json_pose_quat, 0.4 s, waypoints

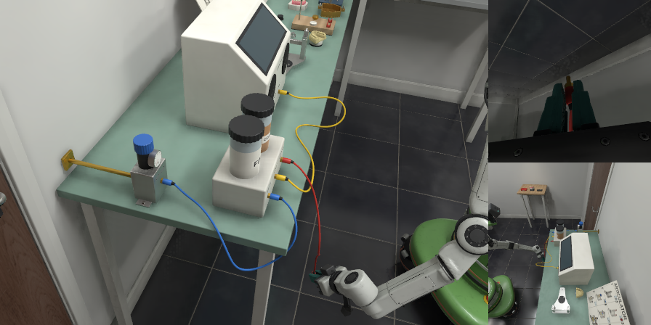R 757 28 460, 20 -67 -72, 93 35 -7, 13. Base. Camera 1211 721 1644, -20 -72 -67, -97 23 4
{"arm": {"position": [0.757, 0.028, 0.460], "rotation": [0.290, 0.517, 0.769, -0.240], "gripper": 0.013}, "base": [0.000, 0.000, 0.000]}

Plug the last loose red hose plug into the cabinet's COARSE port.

{"arm": {"position": [0.766, 0.053, 0.603], "rotation": [0.294, 0.651, 0.684, -0.147], "gripper": 0.000}}
